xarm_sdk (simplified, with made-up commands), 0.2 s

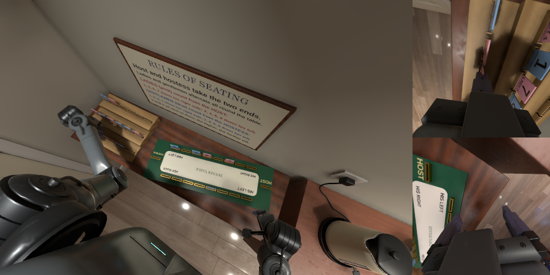R 252 -204 935, 0 0 -100, -69 -73 0, 94. L 178 694 868, 0 0 -100, 99 10 0, 2. Base. Camera 207 31 1672, 31 20 -93, 55 -84 0
right.set_servo_cartesian([252.2, -204.1, 934.8, 179.8, -0.1, -43.3])
right.set_gripper_position(850)
left.set_servo_cartesian([178.1, 693.9, 868.3, -179.9, -0.1, 95.8])
left.set_gripper_position(18)
base.move(0.0, 0.0, 0.0)

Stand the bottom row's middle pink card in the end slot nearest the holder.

right.set_servo_cartesian([252.1, -203.9, 934.8, 179.8, -0.1, -43.3])
left.set_servo_cartesian([178.7, 693.1, 902.3, -179.9, -0.1, 95.8])
left.set_gripper_position(0)
